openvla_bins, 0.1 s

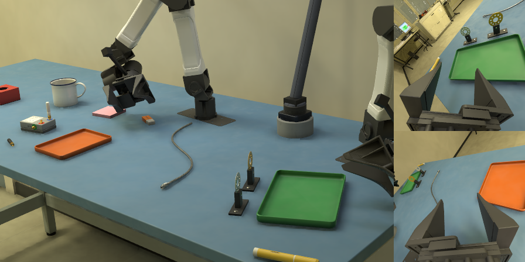R -213 -96 1853, -1 68 -74, -94 25 24, 75. L 311 60 1347, -92 39 2, 16 34 93, 75. Camera 634, -6 -94 -34

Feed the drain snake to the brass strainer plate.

129 128 127 129 125 128 255 128 128 128 127 129 128 255
